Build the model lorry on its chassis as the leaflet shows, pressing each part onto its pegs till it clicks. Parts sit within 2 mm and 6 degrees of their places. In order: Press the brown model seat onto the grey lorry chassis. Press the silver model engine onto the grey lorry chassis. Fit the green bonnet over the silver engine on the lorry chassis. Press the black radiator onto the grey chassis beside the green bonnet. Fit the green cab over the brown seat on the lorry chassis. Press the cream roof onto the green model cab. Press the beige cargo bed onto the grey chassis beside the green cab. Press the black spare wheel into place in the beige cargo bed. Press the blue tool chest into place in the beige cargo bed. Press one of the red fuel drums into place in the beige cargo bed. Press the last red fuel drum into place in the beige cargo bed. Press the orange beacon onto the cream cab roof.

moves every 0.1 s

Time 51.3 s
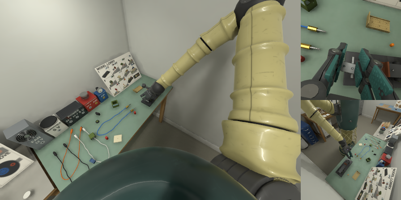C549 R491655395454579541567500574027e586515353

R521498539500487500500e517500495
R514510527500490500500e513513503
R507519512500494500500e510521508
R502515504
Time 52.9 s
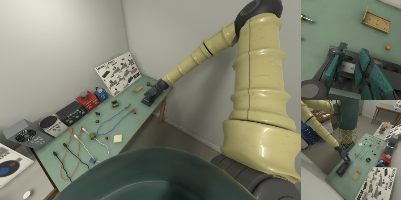C549 R496663404449579535556500583027e593523355

R500506500
R500504500
hold
hold
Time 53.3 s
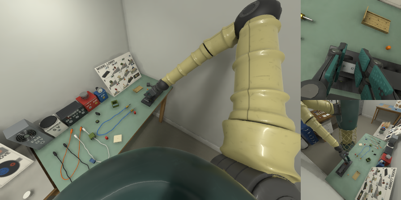C549 R496664404449579535556500583027e594524356

R500502500499500500515
R500500500499500500511
hold
R499499500
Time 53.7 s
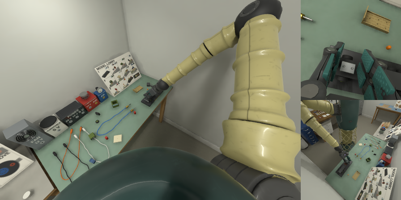C549 R496664404449579534556500583038e593524355

R500499500
hold
hold
hold
R499483499
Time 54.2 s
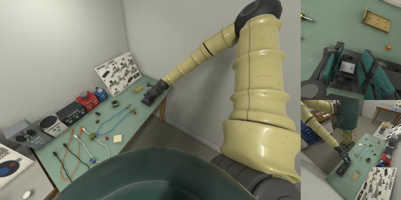C549 R496664404449579534556500583038e593524355

R496469497500498500528
R484467486501493500500
R471476475501489500500
R463486470500487500500
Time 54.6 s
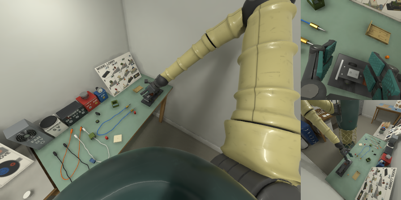C549 R490651399446579530548500587066e590513351

R461492468500486500500
R461495466500486500500
R460497465500486501500
R461499466499486501500
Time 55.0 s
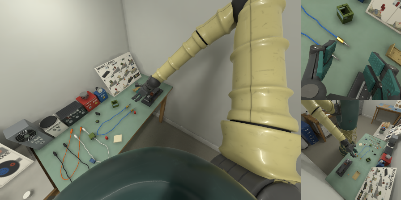C549 R472649384441579519529499596066e579511352

R461501466499486500500
R459501466500486500500
R460501466500486501500
R461501466500486501500
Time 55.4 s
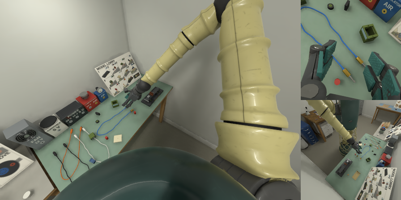C549 R455649369439579506508500600066e566512355

R462502466499486501500
R461502466499486501500
R461503466500486501500
R461504466500487501500
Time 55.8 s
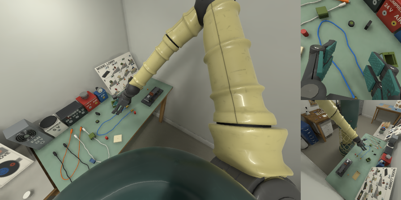C549 R438651354438578492487500599066e551514357

R461504465500487501500
R462504467500486501500
R463504467500486501500
R462506466499486500500e462513500
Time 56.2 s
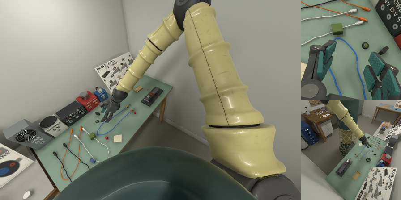C549 R421652339441578480467500594066e534517356

R461507466499486500500e461514499
R461509466500486501500e459515497
R463510467500487501500e460516495
R465514468500487501500
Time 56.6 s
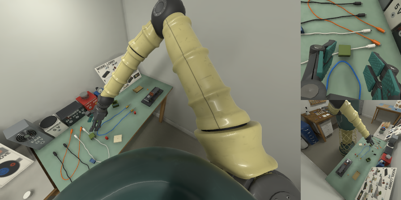C549 R404657324446578467448500585066e515523355

R468518471500488501500
R478522479499491501500
R489522489500494500500
R497514497500497500500
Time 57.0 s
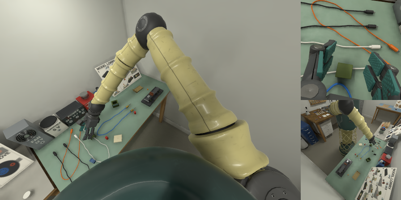C549 R394666315452577459436500577066e502533354

hold
R500500500
hold
hold
hold
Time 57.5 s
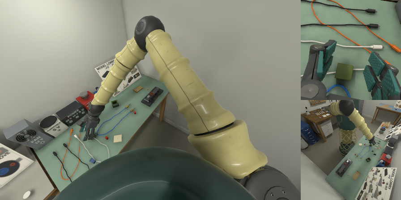C549 R394667315452577459435500576066e502535354

R501500501
R501500502
hold
hold
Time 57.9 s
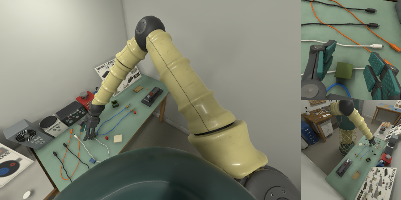C549 R394667315452577459435500576066e502535354

hold
R503503500500497500500
R506507501500494500488
R505513501500495500500
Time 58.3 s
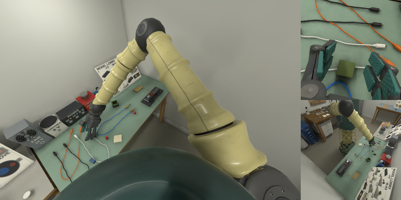C549 R396669316454577457431500573061e503536355

R502516500
R500513499
R500507500
R500503500
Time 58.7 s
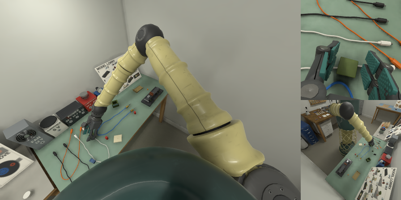C549 R396674315454577456431500572054e502541356

hold
R500500499500500500476
R500500499
hold
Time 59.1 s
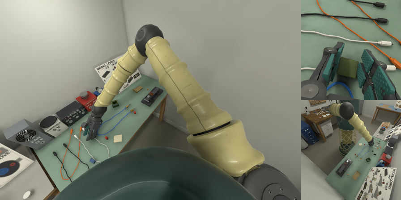C549 R396674315454577456431500572037e502541356

hold
hold
hold
R502484502500503500490
R505468505500506500500
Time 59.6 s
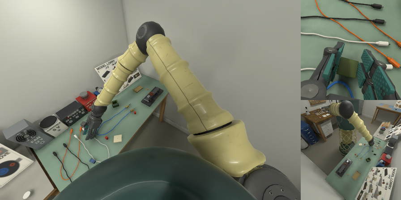C549 R397669316453577458433500574037e503539356

R515463515500510500500
R525467524500513500500
R532474531500514500500
R535480533500515500500
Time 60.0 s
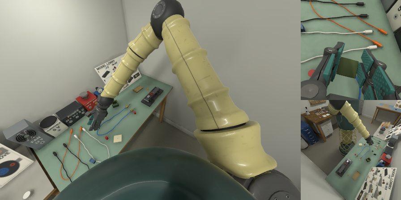C549 R406657325446577466447500585037e517524356

R535485534499515500500
R536487535500515500500
R537490535500515500500
R538492536500515499500
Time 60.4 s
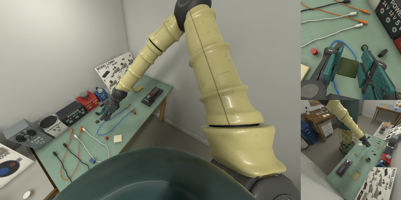C549 R422651340439577480468500595037e537518357

R537493535500515499500
R537494536500515500500
R538495536500515500500
R538495536500515499500
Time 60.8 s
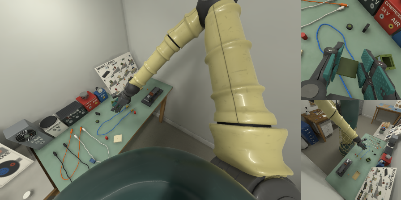C549 R441648358436577495493500600037e555515357

R537495535501515499500
R536496535501515499500
R537497535500515500500
R538497536500515500500
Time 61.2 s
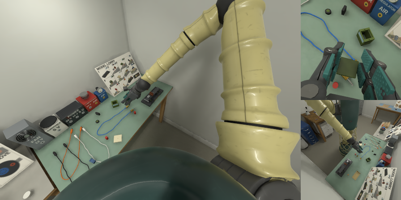C549 R458647374437577510516500599037e570512355

R538498536500515499500
R537499535500515499500e520494493
R537500536501515499500e521496494
R538502536501515500500e520499495
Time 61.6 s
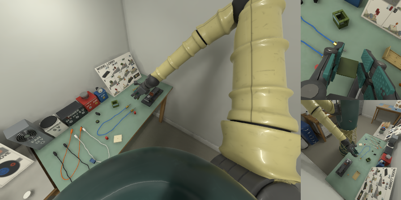C549 R472647388440577522535500594037e581511352

R538507535500516500500e519504497
R534511532500515499500
R524517522500511499500
R513520512501507499500
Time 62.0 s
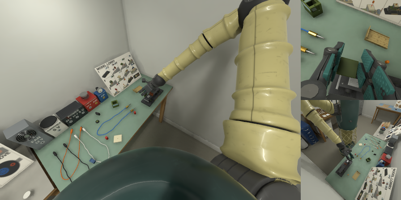C549 R487652402447577534554501584037e588515352

R505514504501504500500
hold
hold
hold
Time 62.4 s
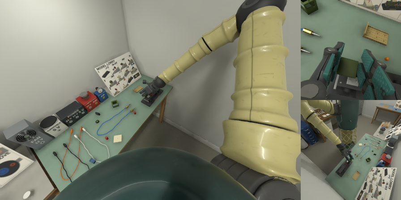C549 R488655403447577536557500583037e590518354

hold
R499500500
R498500500
R498500499
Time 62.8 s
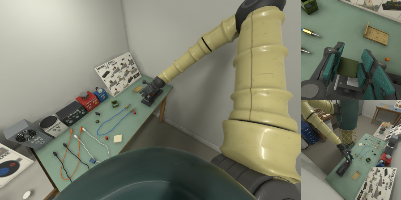C549 R488655403447577536556500583037e590518354

hold
hold
hold
R508500501
R517500503
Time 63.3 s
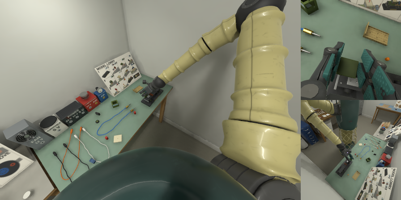C549 R489655403447577536556500583037e591518354

R520501504
R518503503
R510507502
R502509500
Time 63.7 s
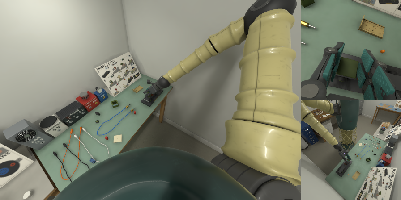C549 R496657404447577536556500583037e597521352

R500508500
R500506500
R500505500
R500504500
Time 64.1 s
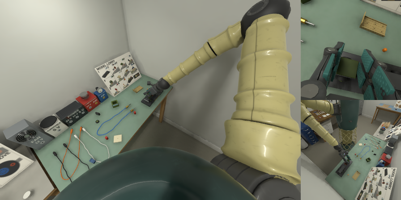C549 R496660404447577536556500583037e598524354

R500503500
R499502500
R499502500
R499502500
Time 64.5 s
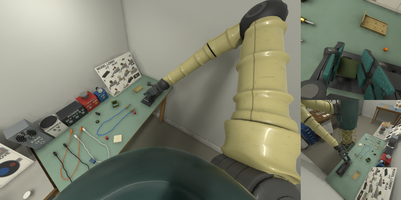C549 R496661404447577536556500583037e598525354

R499504500
R499504500
R499504500
hold
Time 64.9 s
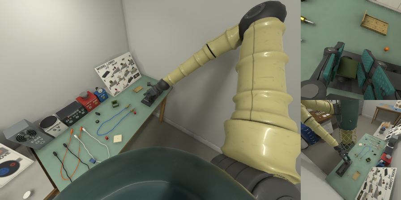C549 R496662404447577536556500583037e598526355

hold
R499502500500500500514
R499501500500500500511
hold
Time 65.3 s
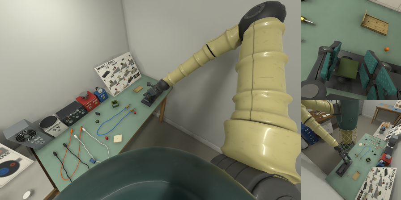C549 R496662404447577536556500583048e598526355

hold
R501499500
hold
hold
hold
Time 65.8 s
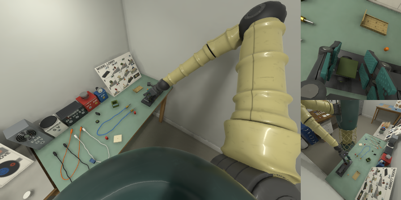C549 R496662404447577536556500583048e598526355

R499485499500502500500
R497472499500505500514
R489470496500510500500e478468491
R481478492500515499500
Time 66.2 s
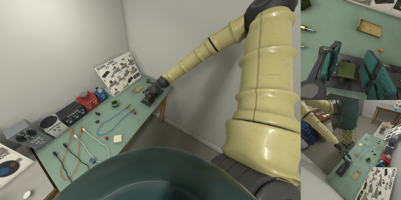C549 R494653404450577540563501578048e594517352

R475484492501517499500
R473489491501518500500
R473490490501518500500
R472492489500518500500
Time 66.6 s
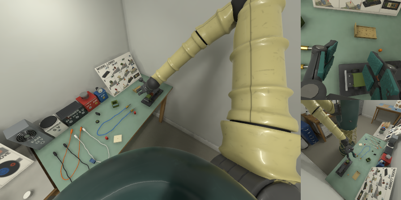C549 R483647400463577552581500558062e577509352

R471493489500517500500e452490500
R470494489501517500500
R470494489501517500500
R471495489501518500500
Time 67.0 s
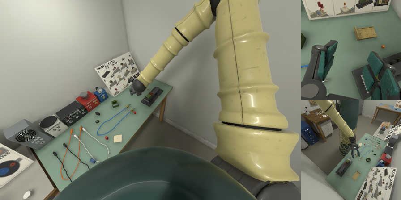C549 R470644395477576561594500535062e557506352

R471496489501518500500
R471497489501517499500e449497493
R471496489501517499500e449498491
R471496489501518500500e453501492
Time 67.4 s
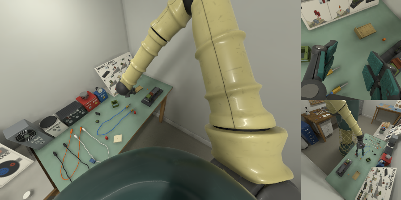C549 R458643390495576565600500508062e535505349

R472497489500518500500e457504493
R471498489500517500500
R471497488501517500500
R470497488501517500500
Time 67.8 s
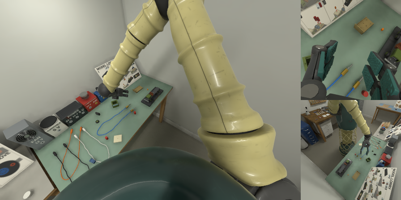C549 R445642385512575565598500481062e517508346

R465498486501513500500
R461498485500509499500
R456498484
R454498483500501500500
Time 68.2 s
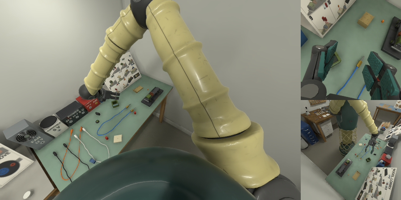C549 R428641379522575562594499467062e501513342

R453500482e472520496
R452500482e478529504
R452503483e480538509
R452504483e479543509
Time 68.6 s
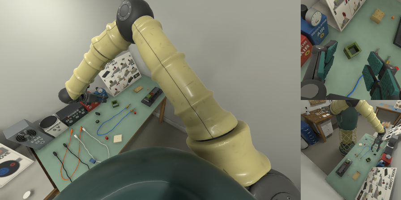C549 R410640372522575562594499467062e490525343

R453509482e481551511
R458512484e480550507
R471519490e484545505
R485521495e492537506
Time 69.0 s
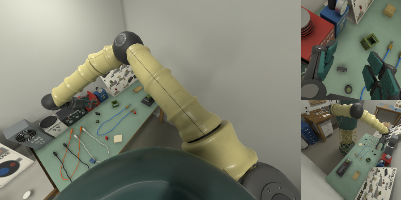C549 R391645365523576561594499466062e482546346

R495514498501499501500e498521505
R499505499
hold
hold
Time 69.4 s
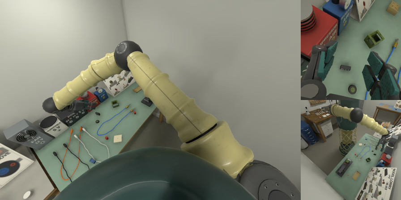C549 R388650364522575562594500467062e481552347

hold
hold
R501499500
R502499501
